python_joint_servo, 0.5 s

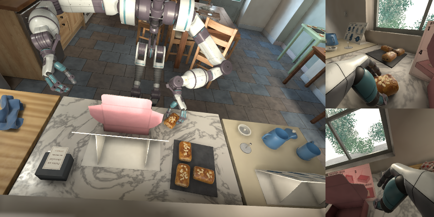R joints 20 83 0 112 96 -32 44, 675 -414 272, 18 72 -67, 97 -25 0, 40, tips 21 27 153, 30 88 155, 6 88 154. L joints 52 53 -62 126 -6 -80 131, 639 192 34, 51 -33 -80, -64 -77 -9, 65, tips 22 -15 153, 30 -101 155, 6 -101 155. Torso joints 465. Base. Camera 1331 -30 917, -65 13 -75, 0 99 17
right.servo_j([0.343, 1.445, 0.003, 1.948, 1.669, -0.558, 0.776])
right.gripper.move(0.040)
right.move_thumb(0.021, 0.027, 0.153)
right.move_index(0.030, 0.088, 0.155)
right.move_middle(0.006, 0.088, 0.154)
left.servo_j([0.905, 0.920, -1.074, 2.201, -0.109, -1.399, 2.282])
left.gripper.move(0.065)
left.move_thumb(0.022, -0.015, 0.153)
left.move_index(0.030, -0.101, 0.155)
left.move_middle(0.006, -0.101, 0.155)
torso.move(0.465)
base.move(0.000, 0.000, 0.000)

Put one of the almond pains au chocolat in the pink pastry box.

right.move_thumb(0.022, 0.027, 0.153)
right.move_middle(0.005, 0.089, 0.154)
left.gripper.move(0.048)
left.move_thumb(0.022, -0.024, 0.153)
left.move_index(0.030, -0.093, 0.154)
left.move_middle(0.006, -0.095, 0.154)
